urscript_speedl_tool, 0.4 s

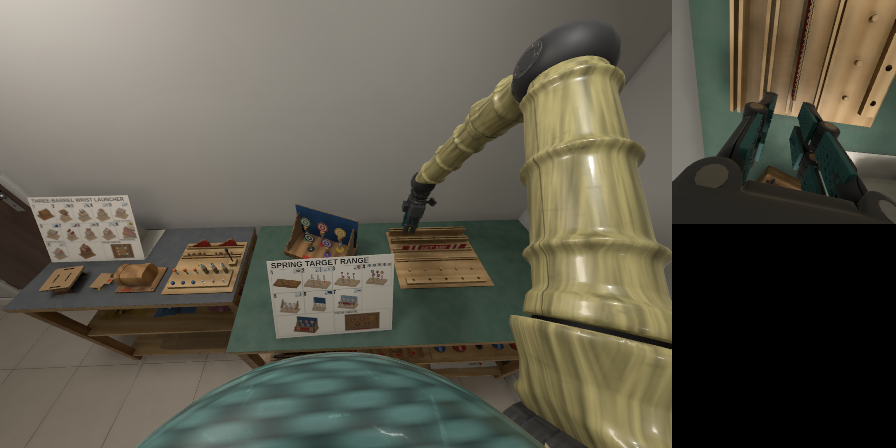R 318 705 682, 0 100 0, -10 0 -99, 27. Base. Camera 1665, 0 71 70, 100 0 0

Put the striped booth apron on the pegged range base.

speedl(in_tool([0.220, 0.004, 0.078, -0.01, -0.02, -0.18]), a=5)
rq_move(194)
set_base([0.000, 0.000, 0.000])
